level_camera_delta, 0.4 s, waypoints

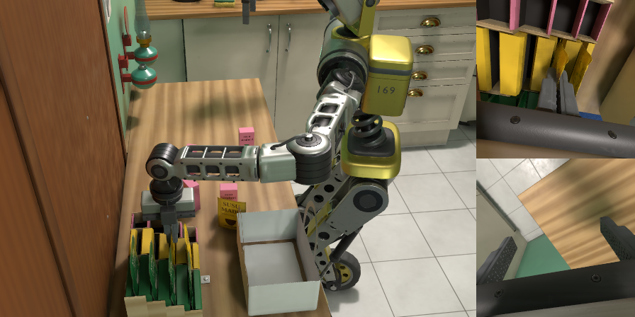R 36 641 1714, 0 100 0, -21 0 -98, 110. L -151 825 835, 0 100 0, 99 0 11, 2. Base. Camera 949, 0 59 81, 100 0 0

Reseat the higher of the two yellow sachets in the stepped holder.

R500500500 L499484499500500500498 B500500500
